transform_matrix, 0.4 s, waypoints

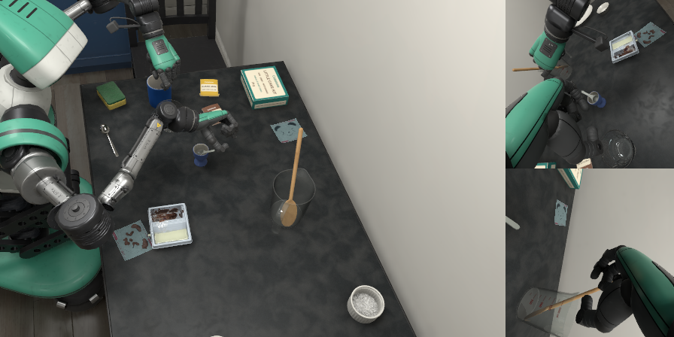R 650 -250 196, 59 -56 -58, 71 71 4, 16, tips 17 25 106, 17 69 108, 7 43 74, -10 40 66, -21 39 60. L 492 -16 229, 0 0 -100, -30 96 0, 14, tips 17 -26 106, 17 -67 107, 6 -43 74, -10 -41 66, -22 -39 59. Camera 356 -1050 1214, 25 55 -79, 95 -28 11
right matrix: -0.392 0.705 0.591 0.650 0.434 0.708 -0.557 -0.250 -0.811 0.037 -0.584 0.196; gripper: 0.016; thumb: 0.017 0.025 0.106; index: 0.017 0.069 0.108; middle: 0.007 0.043 0.074; ring: -0.010 0.040 0.066; little: -0.021 0.039 0.060
left matrix: -0.955 -0.296 0.004 0.492 -0.296 0.955 0.003 -0.016 -0.005 0.001 -1.000 0.229; gripper: 0.014; thumb: 0.017 -0.026 0.106; index: 0.017 -0.067 0.107; middle: 0.006 -0.043 0.074; ring: -0.010 -0.041 0.066; little: -0.022 -0.039 0.059

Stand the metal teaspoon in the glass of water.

right matrix: -0.390 0.705 0.592 0.691 0.434 0.708 -0.558 -0.321 -0.812 0.039 -0.582 0.241; thumb: 0.017 0.024 0.107; index: 0.017 0.068 0.108; ring: -0.010 0.041 0.065
left matrix: -0.981 0.194 -0.001 0.454 0.194 0.981 0.004 -0.014 0.002 0.003 -1.000 0.174; middle: 0.006 -0.043 0.075; ring: -0.010 -0.040 0.066
